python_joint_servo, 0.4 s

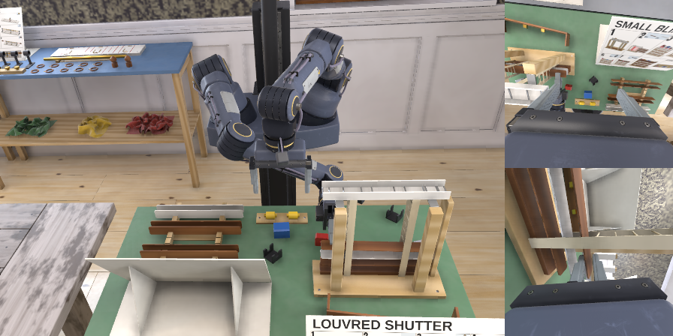R joints -14 108 44 69 11 -85 28, 582 179 118, 97 -1 -24, 24 0 97, 14. L joints -22 63 -4 33 -15 91 20, 635 44 358, 0 0 -100, 0 -100 0, 110. Torso joints 583. Base. Camera 1456 75 1019, -80 -9 -59, -7 100 -7
right.servo_j([-0.243, 1.880, 0.763, 1.211, 0.187, -1.491, 0.494])
right.gripper.move(0.014)
left.servo_j([-0.377, 1.093, -0.071, 0.581, -0.267, 1.588, 0.353])
left.gripper.move(0.110)
torso.move(0.583)
base.move(0.000, 0.000, 0.000)

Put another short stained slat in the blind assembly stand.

right.servo_j([-0.246, 1.874, 0.765, 1.273, 0.192, -1.550, 0.502])
left.servo_j([-0.378, 1.093, -0.071, 0.582, -0.267, 1.587, 0.353])
